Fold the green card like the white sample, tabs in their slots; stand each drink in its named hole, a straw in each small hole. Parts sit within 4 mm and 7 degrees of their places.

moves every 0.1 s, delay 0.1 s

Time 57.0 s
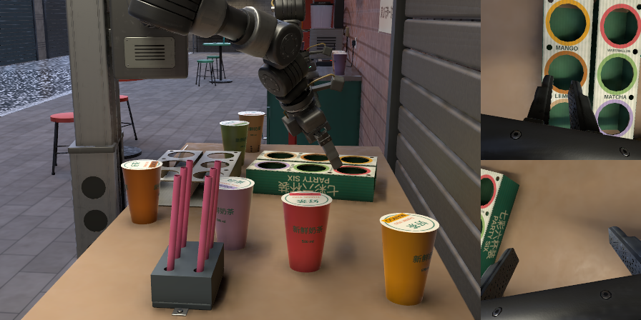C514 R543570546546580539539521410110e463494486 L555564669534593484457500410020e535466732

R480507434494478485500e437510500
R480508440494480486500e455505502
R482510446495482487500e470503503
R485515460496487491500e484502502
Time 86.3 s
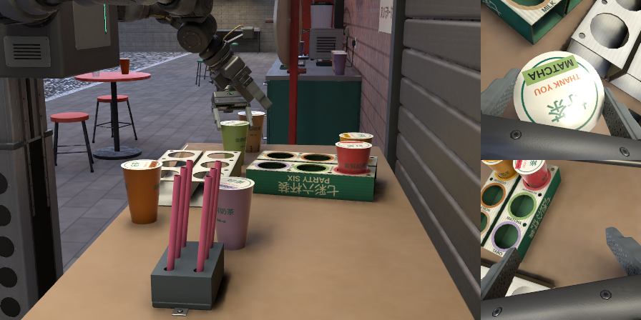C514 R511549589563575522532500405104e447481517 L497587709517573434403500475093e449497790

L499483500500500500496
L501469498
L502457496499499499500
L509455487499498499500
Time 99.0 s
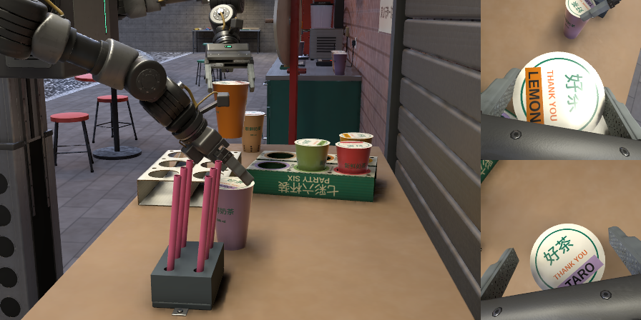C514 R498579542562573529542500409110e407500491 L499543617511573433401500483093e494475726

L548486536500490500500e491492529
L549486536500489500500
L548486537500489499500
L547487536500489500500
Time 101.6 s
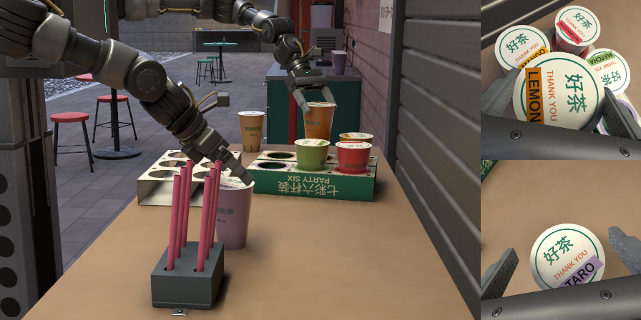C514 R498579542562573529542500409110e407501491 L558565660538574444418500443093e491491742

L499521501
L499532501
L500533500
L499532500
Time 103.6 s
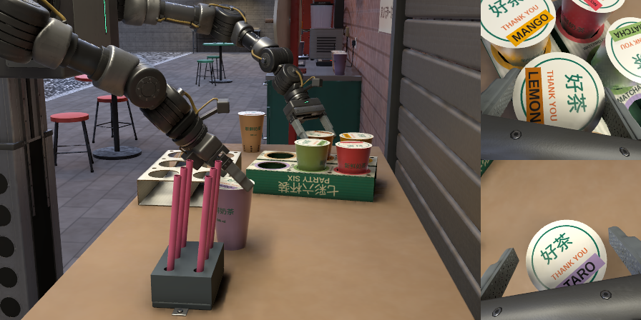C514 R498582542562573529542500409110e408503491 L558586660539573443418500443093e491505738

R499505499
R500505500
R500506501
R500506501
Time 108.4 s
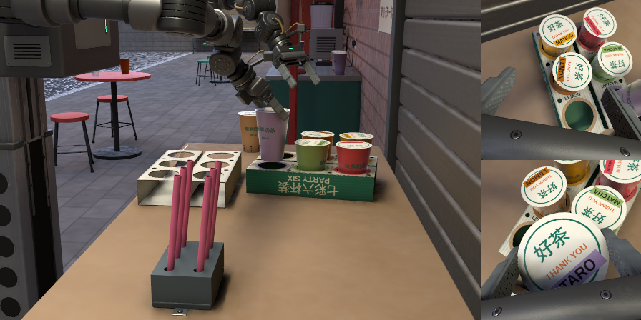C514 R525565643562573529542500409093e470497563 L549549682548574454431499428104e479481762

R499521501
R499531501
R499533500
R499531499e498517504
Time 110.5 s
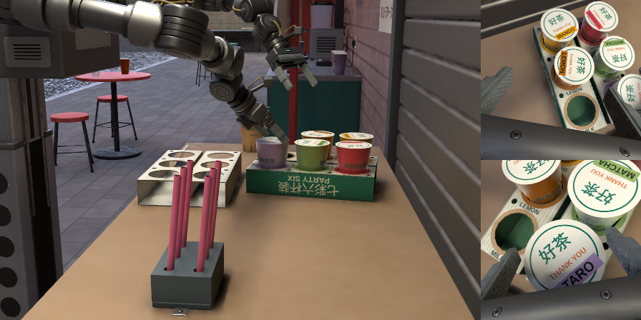C514 R526578641562573528541500409104e469504560 L545553687547575453430500429110e474484769

R505477442500503501500 L467527539499505499500
R504482433500504502500 L465528541499505500500e462514536
R502483432500504501500 L465527541499505500500e463511531
R500483431500504501500 L466527540500505499500
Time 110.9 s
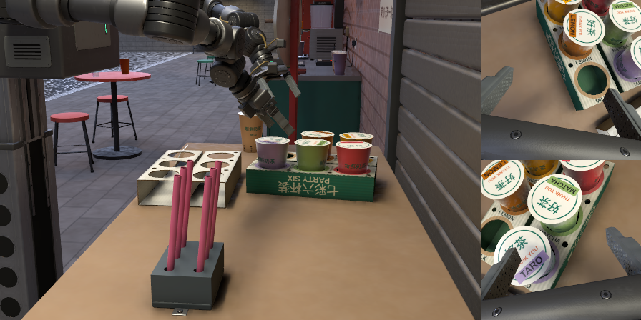C514 R527570621562574526538500408104e465499545 L534562701545574450426500433110e464489780

R496483431500503501500e472482447 L469525537500504499500
R493483432500503502500 L476519530500503500500
R490483432500504502500 L481515522500503500500
R487484433500504502500 L489509513
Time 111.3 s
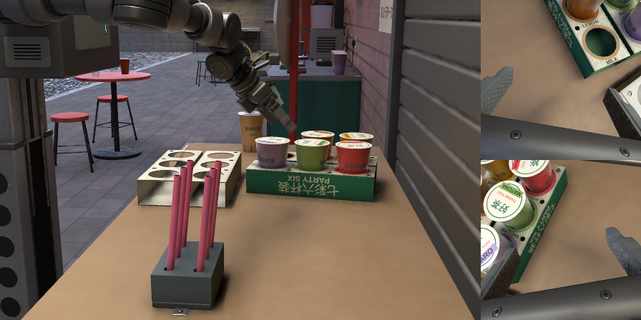C514 R526563594562575523534501406104e454492524 L522572716543573447422500437110e450493790

R483484433500504502500
R479484436500504501500
R475483437500504501500e454486463
R471483439500504502500e451488466
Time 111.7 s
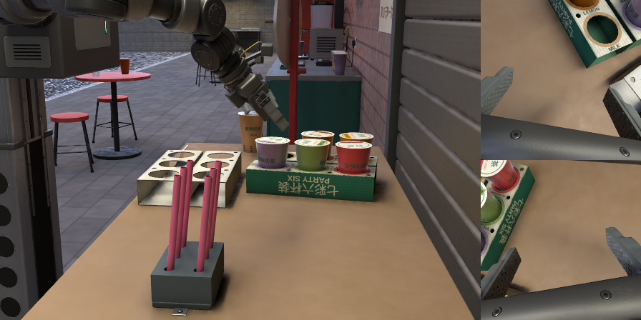C514 R519556567561577520528502404104e437488507 L519574719542573446421500438110e446493792

R467483441500504502500e448491469
R464484443500504502500e445494472
R462483443500504502500e441494475
R462483444500504502500
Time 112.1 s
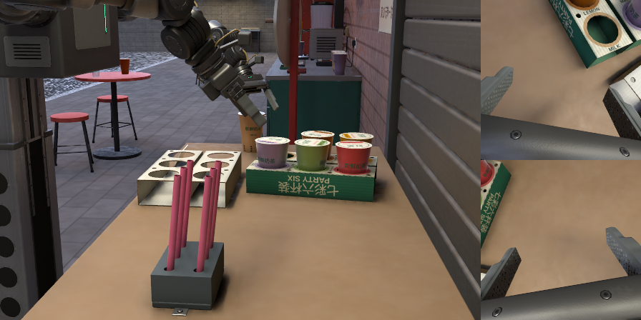C514 R504549540561578516522503403104e410483491 L519574719542573446421500438110e446493792

R461484444499504502500
R459487445499504502500
R455493448500504501500
R450499452500505502500
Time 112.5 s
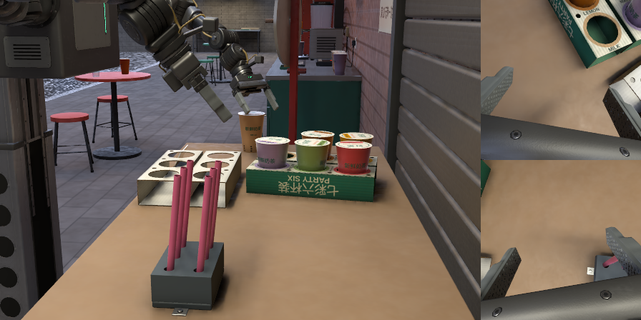C514 R490543520560579513517502402104e392484487 L519574719542573446421500438110e446493792

R446504455500505502500
R443506460500505502500
R440508465500504502500
R438509469500504502500e440518512
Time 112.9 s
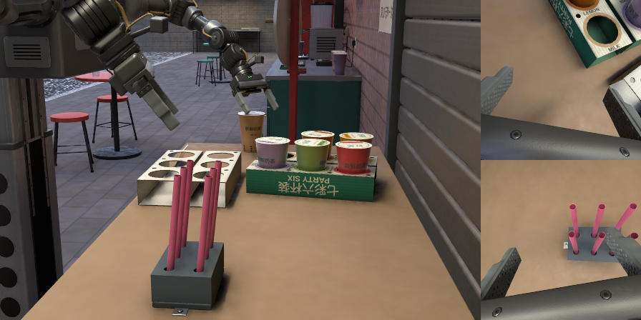C514 R465544500559581508510503401104e360490487 L519574719542573446421500438110e446493792

R437509473500505502500e441520516
R435509477500505502500e441521521
R434509481500505502500
R435508485500505502500
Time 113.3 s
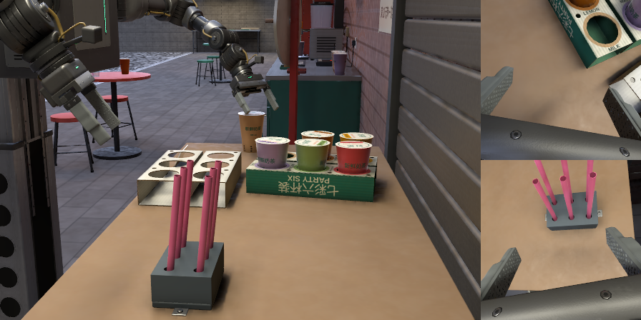C514 R442547491557582505504503400104e342497492 L519574719542573447421500438110e446493792

R438508488500505502500
R448507491500504502500
R462505493500503502500e471495520
R478503495e483493512
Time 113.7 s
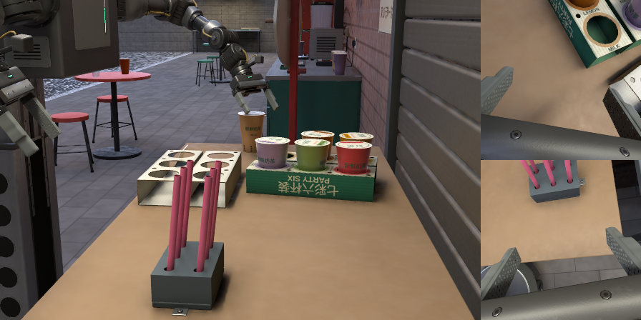C514 R416551486556583501497503400104e319500506 L519574719542573446421500438110e446493792

R491502497
hold
R500500500
hold
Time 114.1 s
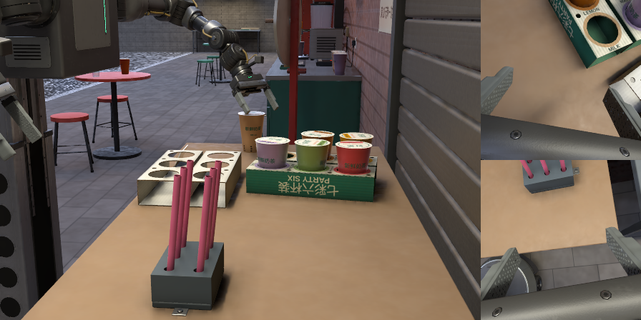C514 R412551485555584501496503400104e318499507 L519574719542573447421500438110e446493792

hold
hold
hold
L501501501
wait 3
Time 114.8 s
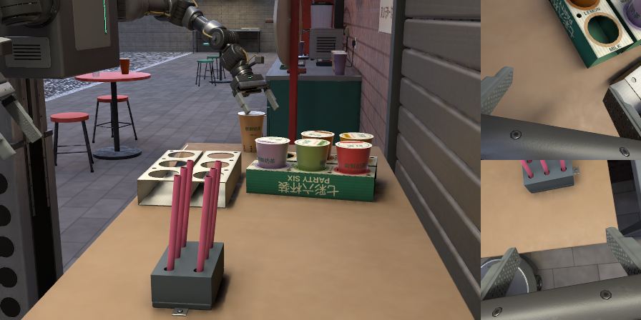C514 R412551485555584501496503400104e318499507 L519574720542573447421500438110e447493792

B502500505
B509500518
R502500500 L500500500 B519501536
L501502501 B528501553
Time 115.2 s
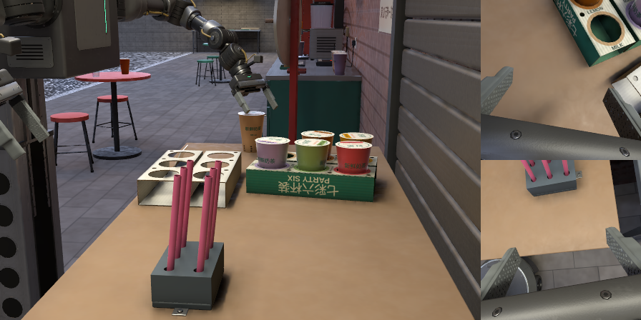C514 R418551485555583503499503400104e321499506 L518574723544573448423501436110e445493793

R506501501 L503503502 B533502562
R503500502 B534502566
B532502561
B526501550
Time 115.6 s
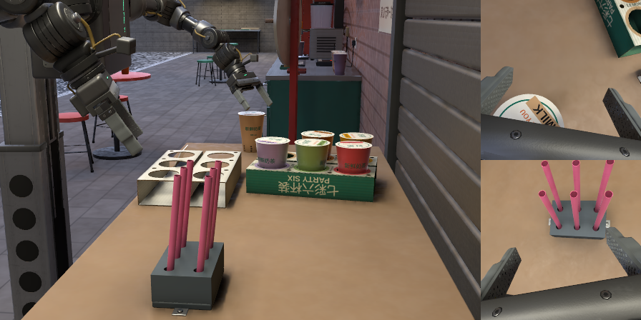C514 R466551497553584513519504402104e369499497 L516575750553573458437500422110e429493804

B518501534
R498500498 B508500515
R496500498 L500498498
L499498497500500500500
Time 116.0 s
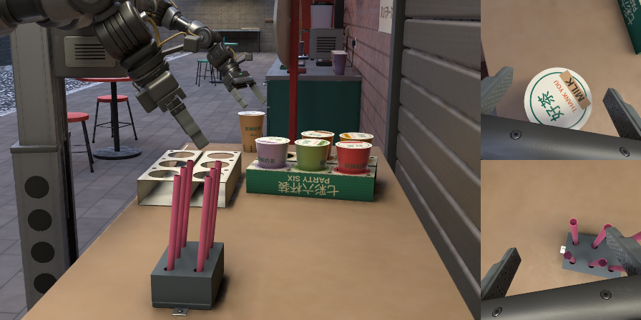C514 R480551502552584517525503403104e383499496 L514575758556573461442500418110e423493806

hold
R501500500
hold
hold
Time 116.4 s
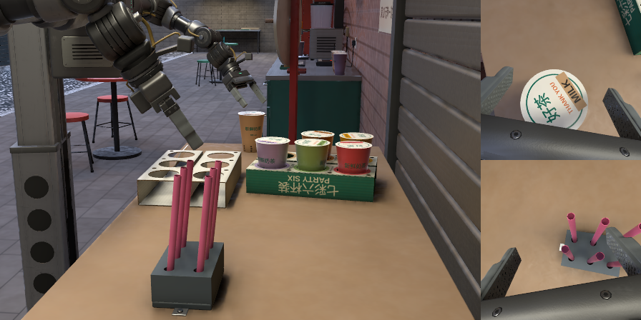C514 R479551502552584517525503403104e382499496 L514574757556573461442500418110e424493806

hold
L499499500
hold
hold
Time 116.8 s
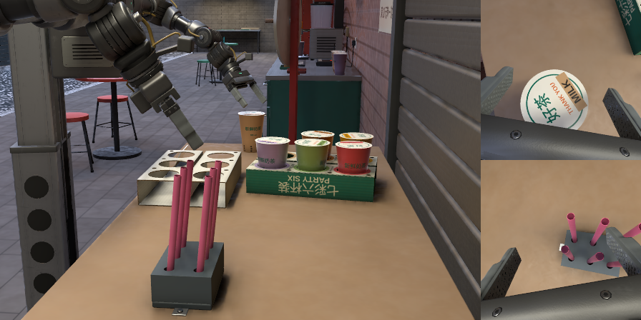C514 R479551502552584517525503403104e382499496 L514574757556573461442500418110e424493806

hold
L500502500
L499504500
L499506500
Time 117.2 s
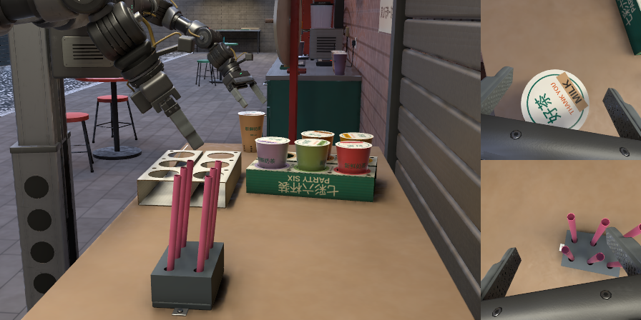C514 R479551502552584517525503403104e382499496 L514575757556573461442500418110e424494806

L499507501
L499507501
L499506501
L500506500
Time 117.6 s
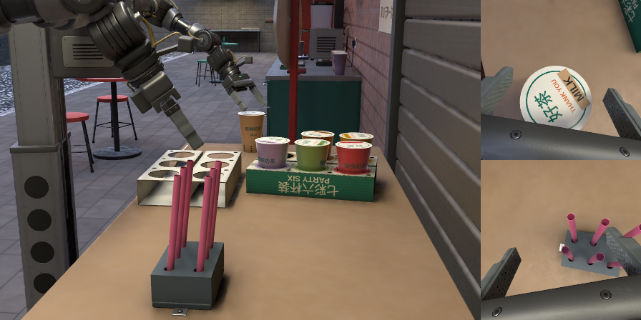C514 R479551502552584517525503403104e382499496 L514577757556573461442500418110e425494806

L500506500
L500506500
L500506500
L500506500
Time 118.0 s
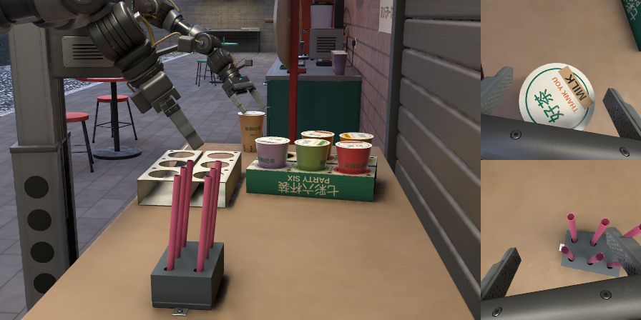C514 R479551502552584517525503403104e382499496 L514580758556573461442500418110e426495805

L499506500
L499506500
L500506500
L500506500
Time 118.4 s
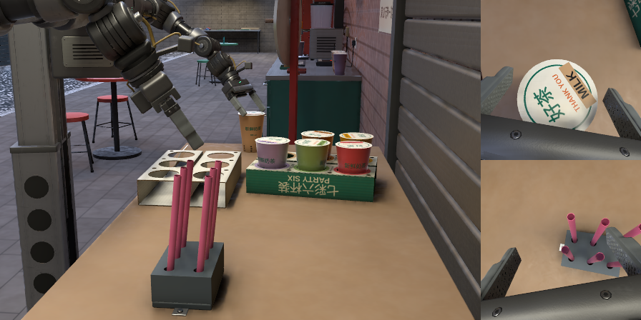C514 R479551502552584517525503403104e382499496 L514583757555573461442500418110e427496805

L500506500
L500506501
L500506501
L500506500
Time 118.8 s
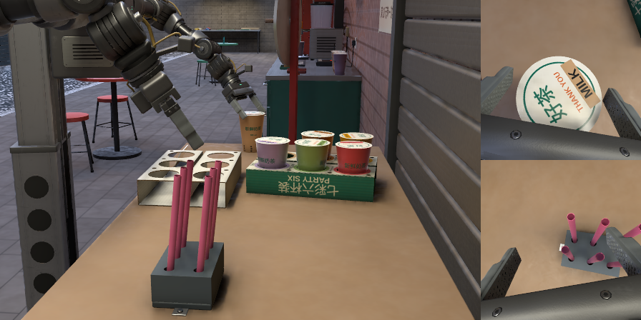C514 R479551502552584517525503403104e382499496 L514585758556573461442500418110e427497805

L500506499
L500505500
hold
hold
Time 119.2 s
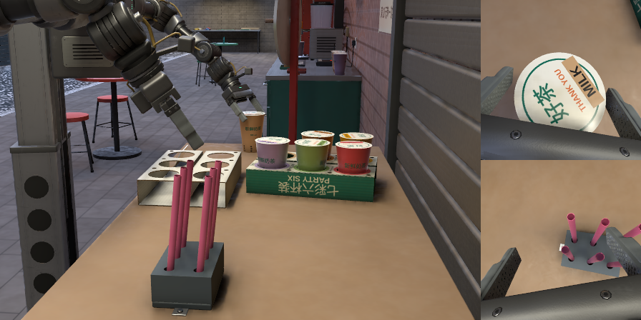C514 R479551502552584517525503403104e382499496 L514587758556573461442500418110e428498805

hold
L500500500500500500480
hold
hold
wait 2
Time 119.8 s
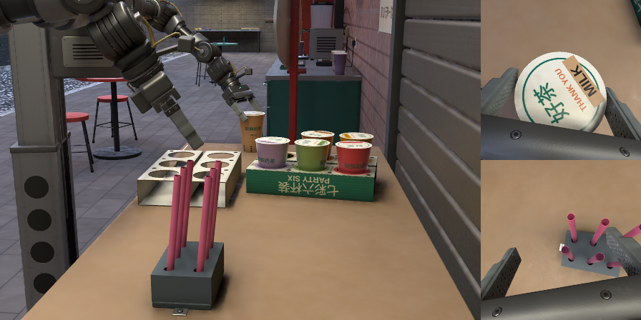C514 R479551502552584517525503403104e382499496 L514587758556573461442500418093e428498805

hold
L500497500500500500496
L500487500
L501475499
L501462496
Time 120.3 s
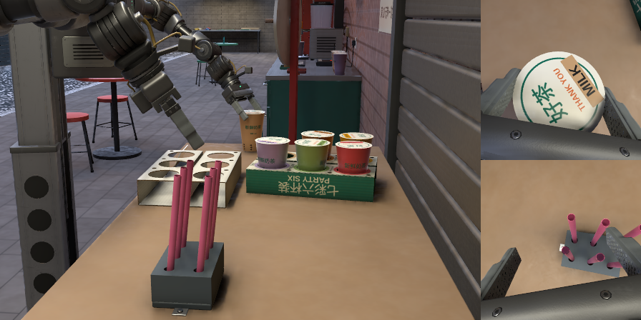C514 R479551502552584516525503403104e382499496 L514584758555574461442500418093e428498805

L501457490500501499500
L505462475500503499500
L509472460500505500500e521490496
L511484448499506500500e533493492
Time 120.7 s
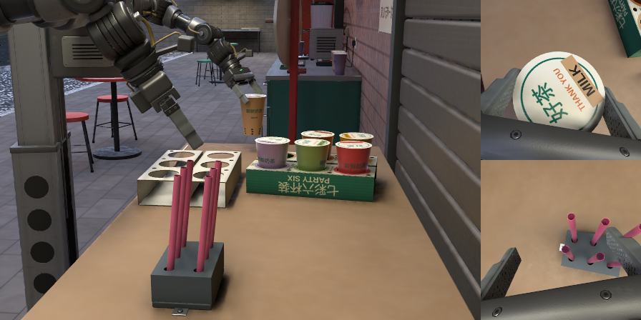C514 R479551502552584516525503403104e382499496 L515569749554574459440500420093e428492805

L512489445499506500500e538495489
L510492445500506500500e540498486
L510491445500506500500e543496483
L510491445500506499500
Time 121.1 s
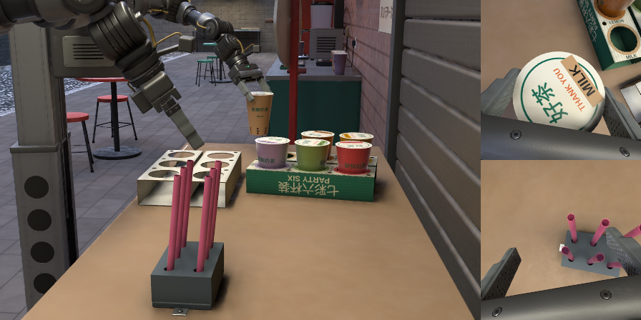C514 R479551502552584516525503403104e382498496 L519566730551574455434500425093e439491802

L511491444499506499500
L511491444500507500500
L511492444500507500500
L511492446500506500500e543493468
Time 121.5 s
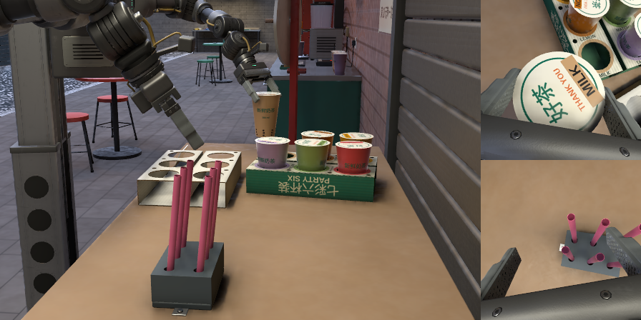C514 R479551502552584516525503403104e382499496 L524563708547574451428500431093e457490793

L510492445499506500500
L511492445500506500500
L511494445500506500500
L510497448500506500500
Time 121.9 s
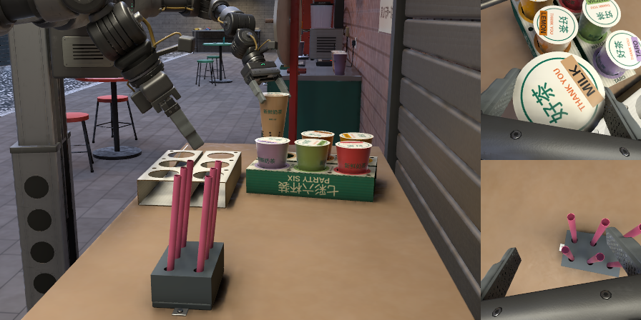C514 R479551502552584516525503403104e382499496 L528561685542574447422500437093e474488779

L509501453500505500500e528502463
L506508467500503499500e520504472
L503512480499502499500
L501510493
